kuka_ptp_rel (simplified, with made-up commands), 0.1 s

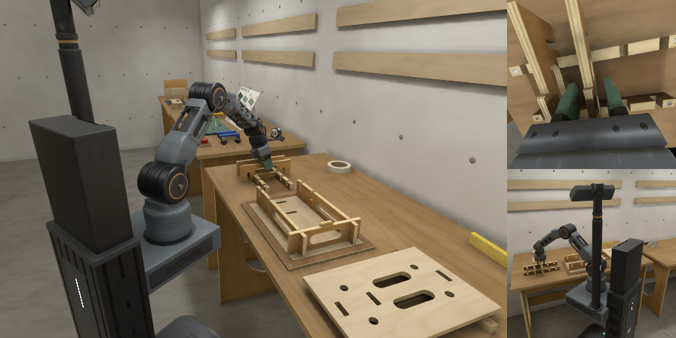R joints -9 40 85 -19 41 53, 633 45 74, 29 -18 -94, -52 -85 0, 40. Torso joints 471. Base. Camera -435 -729 563, 73 58 -36, 62 -78 0

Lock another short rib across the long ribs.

PTP_REL {A1 0.00, A2 0.04, A3 -0.06, A4 0.01, A5 0.02, A6 -0.01}
GRIP(0.0)
